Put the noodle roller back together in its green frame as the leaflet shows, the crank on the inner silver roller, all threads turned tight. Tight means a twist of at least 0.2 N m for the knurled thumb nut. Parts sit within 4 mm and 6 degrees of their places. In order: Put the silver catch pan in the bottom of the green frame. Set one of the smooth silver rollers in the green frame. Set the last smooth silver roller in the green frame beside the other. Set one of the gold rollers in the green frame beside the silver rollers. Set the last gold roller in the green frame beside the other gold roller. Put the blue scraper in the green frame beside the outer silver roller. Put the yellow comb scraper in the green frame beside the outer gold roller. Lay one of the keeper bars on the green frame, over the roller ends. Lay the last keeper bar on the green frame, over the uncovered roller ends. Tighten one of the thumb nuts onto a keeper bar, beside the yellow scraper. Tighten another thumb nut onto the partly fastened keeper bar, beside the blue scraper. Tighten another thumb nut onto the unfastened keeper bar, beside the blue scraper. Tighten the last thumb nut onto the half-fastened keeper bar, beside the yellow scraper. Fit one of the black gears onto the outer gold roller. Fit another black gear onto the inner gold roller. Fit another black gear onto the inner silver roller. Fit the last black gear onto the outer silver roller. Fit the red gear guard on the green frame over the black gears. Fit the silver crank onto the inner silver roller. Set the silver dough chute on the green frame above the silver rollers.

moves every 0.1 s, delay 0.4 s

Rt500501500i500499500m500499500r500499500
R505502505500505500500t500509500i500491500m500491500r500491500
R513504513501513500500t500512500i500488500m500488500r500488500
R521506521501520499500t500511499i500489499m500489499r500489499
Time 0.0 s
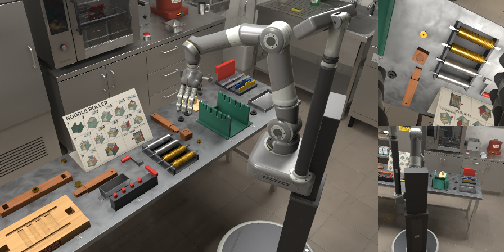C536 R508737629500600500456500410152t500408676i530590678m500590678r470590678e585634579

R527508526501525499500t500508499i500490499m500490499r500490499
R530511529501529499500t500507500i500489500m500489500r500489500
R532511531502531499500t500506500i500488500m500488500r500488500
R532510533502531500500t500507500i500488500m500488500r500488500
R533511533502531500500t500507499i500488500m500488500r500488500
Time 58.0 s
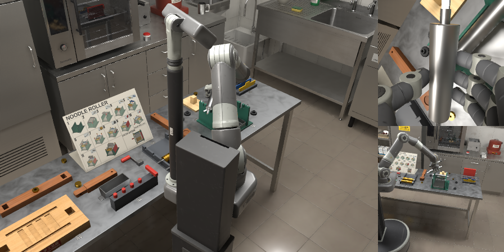C536 R538764680457579544584553488030t500474675i530526678m500526678r470526678e536654574

R510517508498509509500
R505512504499505505500
R501505501500502502500
hold
R500498498t500522492i500486495m500486496r500486496
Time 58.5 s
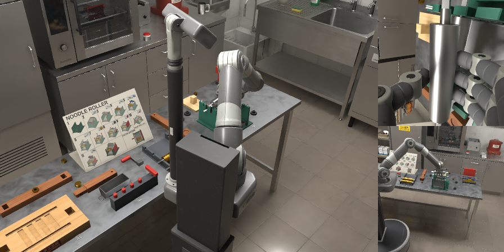C536 R551772691448567554550574456030t500474675i530527678m500527678r470526678e546666586

hold
hold
hold
R500497498
hold
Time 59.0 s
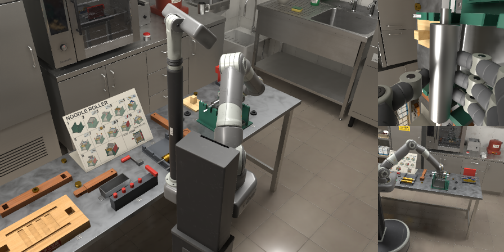C536 R552776692447565555544576453030t500474675i530527678m500527678r470526678e548669588

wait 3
R501500499
R501502499
R501503499
R501503499
R501503499
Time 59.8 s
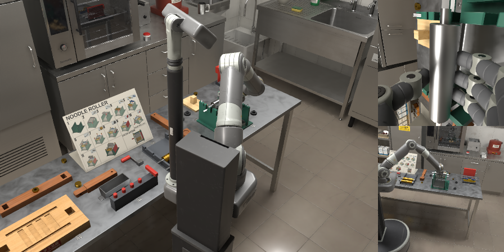C536 R552775692447565555545576453030t500474676i530527678m500527678r470527678e548669588

R500502499
R500502499
R500503499e498504503
R500503499
R500503499
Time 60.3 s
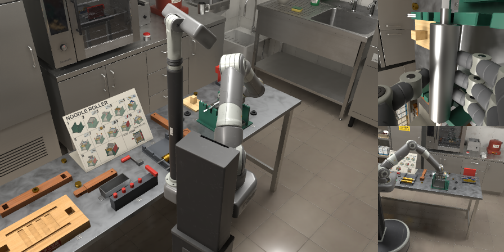C536 R552778692447565555545576453030t500474676i530527678m500527678r470527678e548671589

R501503499
R501503499
R501503499
R500503499
R500503499
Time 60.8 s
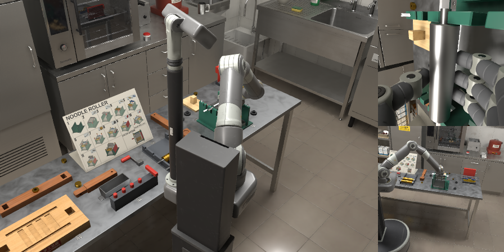C536 R552781692447565555545576453030t500474676i530527678m500527678r470527678e548672590

R500503499
R501503499
R500503499
R500503499
R500503499
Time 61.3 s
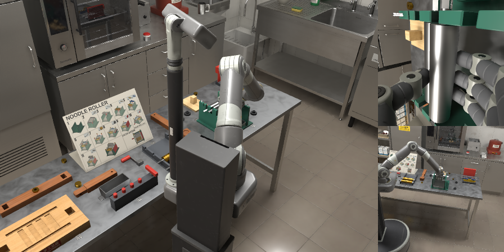C536 R552784692447565555545576453030t500474676i530527678m500527678r470527678e548674591

R500502499
R500501499
hold
hold
R500498500500500500500
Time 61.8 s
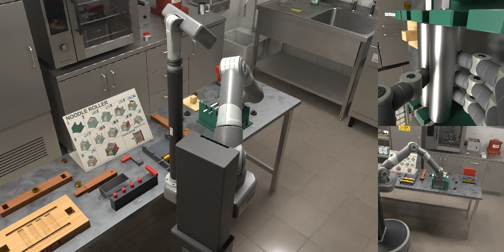C536 R552787692447565555545576453030t500474676i530527678m500527678r470527678e549675592

hold
hold
hold
R500498499
hold
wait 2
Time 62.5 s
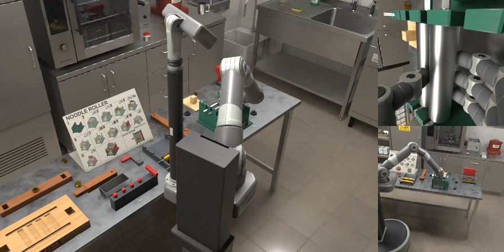C536 R552787692447564556544577454030t500474676i530527678m500527678r470527678e549676592

R500500500t500517494i500489496m500488496r500489496
Rt500506498i500496499m500496499r500496499
Rt500499500i500501500m500501500r500501500
Rt500498500i500502500m500502500r500502500
Rt500497500i500502500m500503500r500503500
Rt500497500i500502500
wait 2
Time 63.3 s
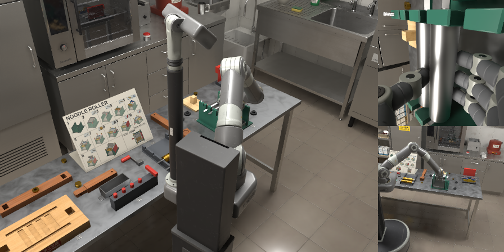C536 R552787692447564556544577454032t500473676i530528678m500528678r470528678e550676592

R501499499r500499500
R503496496t500499500i500499500m500499500
R505492493t500497500i500501500m500501500r500501500
R504485490500498498500
R502478488501496495500i500501500m500501500
R497471485503492491500
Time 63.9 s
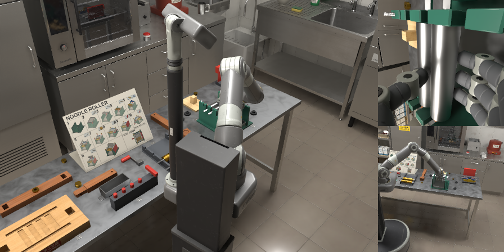C536 R552787692447564556544577454038t500469676i530531678m500531678r470531678e549676592

R491466482504488488500
R484465480505485484500
R480468478506482481500
R476477477506478480500
R475487476505476479500
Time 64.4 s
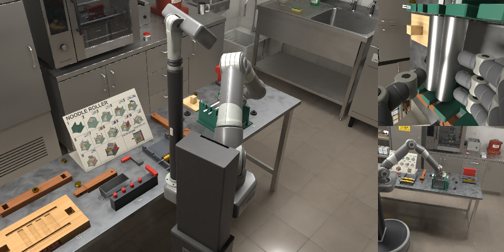C536 R553777686449567554553574459041t500467676i530532678m500532678r470532678e548667585

R475497475504476479500
R474503474504475479500
R474508474504473480500
R474512475503473481500
R474514475502473482500e483495490
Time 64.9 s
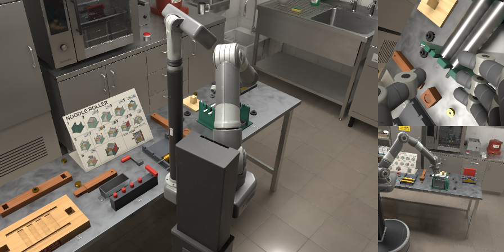C536 R542763674456578545584553491042t500466676i530532678m500532678r470532678e539651570

R474513475502472483500
R474513475501471483500
R474514475500471484500
R474514474499471485500
R474513475499471486500
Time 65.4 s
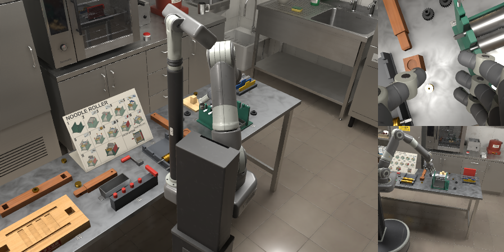C536 R529768659468589533590518539042t500466676i530532678m500532678r470532678e531645561

R474513475498470487500
R475513474497470488500
R475514475496470489500
R474514475495470489500
R474513475495469490500e480506500
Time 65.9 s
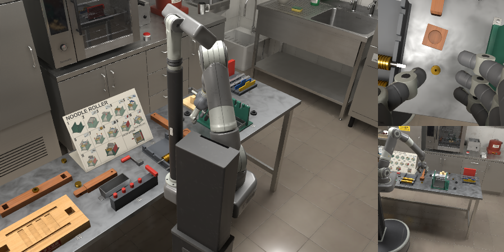C536 R515775645481596520557494582042t500466676i530532678m500532678r470532678e524644557

R474513475494469491500
R474514474493470492500
R475514475492470493500
R476514475491470494500
R476512477491472496500
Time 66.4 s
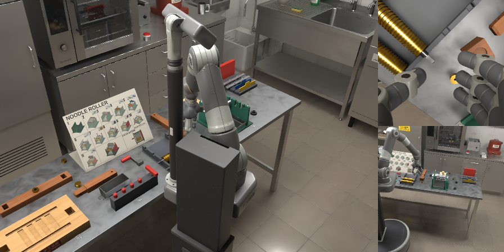C536 R501783631494600506500494600042t500466676i530532678m500532678r470532678e515646556

R480511480492476497500
R484509484494481497500
R491505491497489498500
R497501497
hold
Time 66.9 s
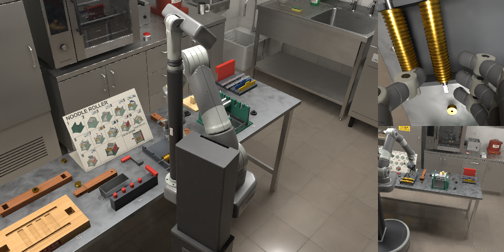C536 R486791615509599490442513580042t500466676i530532678m500532678r470532678e505651559

hold
R500500500
hold
R500504499
R501514499
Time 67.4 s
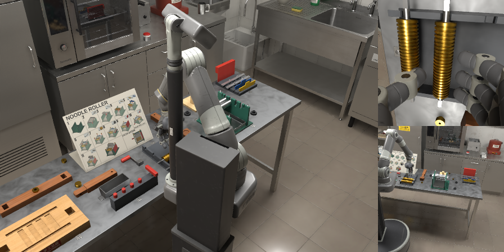C536 R483793612513598488432517571042t500466676i530532678m500532678r470532678e503653559

R501522499499500501500
R501524498
R501520498e491510507
R501514498e492507504
R501509499e497504503
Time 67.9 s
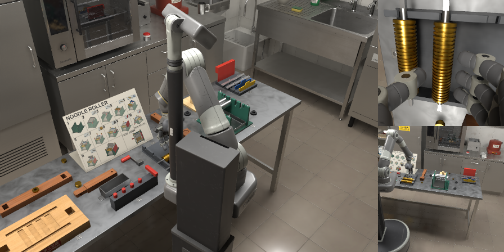C536 R483797612512598487432518571042t500466676i530532678m500532678r470532678e503654561

R501504500e500502502
hold
hold
Rt500507500i500492500m500492500r500492500
Rt500512500i500488500m500487500r500487500
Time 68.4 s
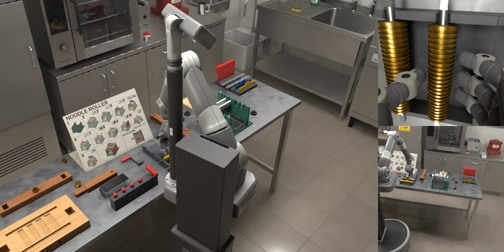C536 R484806611512598487432518571042t500466676i530532678m500532678r470532678e499659565

Rt500512500i500488500
Rt500504498i500500499m500500499r500500499
Rt500513494i500496497m500496497r500496497
Rt500522490i500492495m500491495r500492495
R500497500t500522491i500489496m500489496r500489496
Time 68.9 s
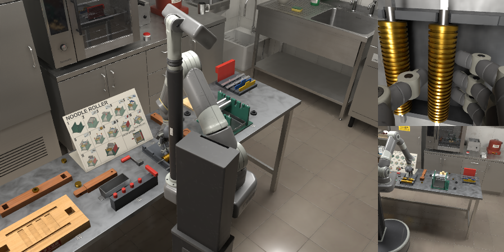C536 R484805611512598487432517571032t500470677i530526679m500525679r470525679e500659565

R500491500t500523491i500487496m500487496r500487496
R500486500
R500483500
R500481501
R500482501
